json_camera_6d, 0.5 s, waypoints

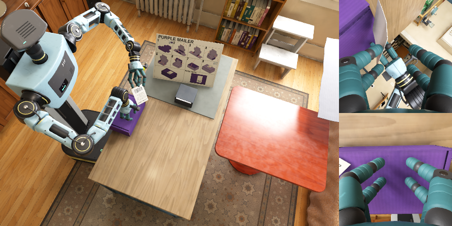R -234 8 1322, 8 47 88, -36 84 -41, 32, tips 18 -24 131, 19 24 131, -19 24 131, -19 -24 131. L -184 -164 1300, 12 99 4, 69 -5 -72, 39, tips 19 28 131, 19 -27 131, -19 -28 131, -19 28 131. Base. Camera 2094, 5 -43 -90
{"right": {"position": [-0.234, 0.008, 1.322], "rotation": [0.928, 0.284, -0.242, -0.364, 0.835, -0.413], "gripper": 0.032, "thumb": [0.018, -0.024, 0.131], "index": [0.019, 0.024, 0.131], "middle": [-0.019, 0.024, 0.131], "ring": [-0.019, -0.024, 0.131]}, "left": {"position": [-0.184, -0.164, 1.300], "rotation": [0.713, -0.115, 0.692, 0.691, -0.054, -0.721], "gripper": 0.039, "thumb": [0.019, 0.028, 0.131], "index": [0.019, -0.027, 0.131], "middle": [-0.019, -0.028, 0.131], "ring": [-0.019, 0.028, 0.131]}, "base": [0.000, 0.000, 0.000]}

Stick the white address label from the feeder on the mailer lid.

{"right": {"position": [-0.247, 0.005, 1.302], "rotation": [0.928, 0.285, -0.240, -0.364, 0.834, -0.414], "gripper": 0.043, "thumb": [0.018, -0.031, 0.131], "index": [0.019, 0.032, 0.131], "middle": [-0.019, 0.031, 0.131], "ring": [-0.019, -0.032, 0.131]}, "left": {"position": [-0.184, -0.163, 1.299], "rotation": [0.713, -0.115, 0.692, 0.691, -0.054, -0.721], "gripper": 0.040, "thumb": [0.019, 0.028, 0.131], "index": [0.019, -0.028, 0.131], "middle": [-0.019, -0.028, 0.131], "ring": [-0.019, 0.028, 0.131]}, "base": [0.000, 0.000, 0.000]}
